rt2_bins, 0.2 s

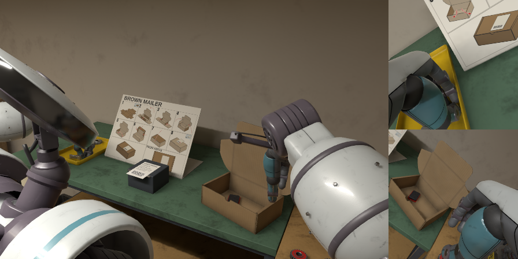R 556 -311 1086, 13 4 -99, 96 26 14, 36, tips 21 30 153, 30 86 155, 6 86 155. L 666 596 862, 2 -1 -100, -97 -24 -2, 4, tips 22 -49 150, 30 -73 153, 6 -73 153. Base. Camera -108 -528 1470, 77 53 -34, 58 -82 3

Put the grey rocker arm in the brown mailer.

0 128 128 128 128 128 128 178 128 128 128 128 128 128 128 128 128 128 128 134 128 128 128 255 128 127 128 128 129 128 128 128 128 128 128 128
